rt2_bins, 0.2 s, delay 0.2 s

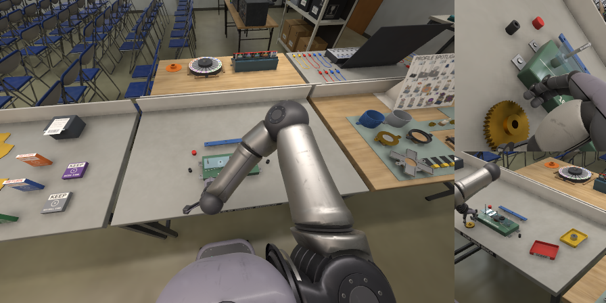R 357 28 829, 0 0 -100, 100 0 0, 57, tips 13 4 105, 20 74 105, 5 74 106, -8 33 55. Base. Head -8 55. Camera 123 -11 1450, 57 -8 -82, -14 -99 0

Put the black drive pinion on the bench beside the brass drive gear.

0 140 113 155 128 128 128 109 128 131 128 127 128 128 128 126 127 128 128 128 128 128 128 128 128
